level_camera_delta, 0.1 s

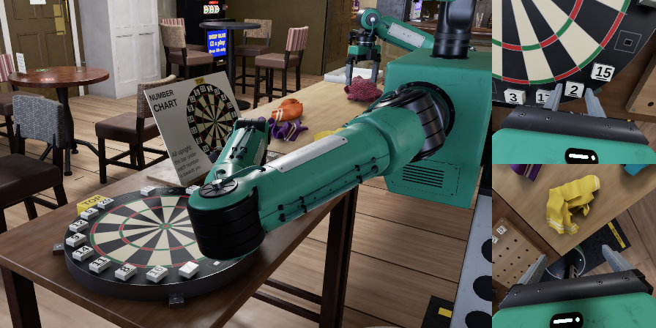R 415 293 1575, 0 100 -1, 86 0 50, 110. L 18 507 942, 0 100 0, 52 0 86, 46. Base. Camera 545, 1 37 93, 100 -2 0

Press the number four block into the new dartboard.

L499480503500500500500 B500500500
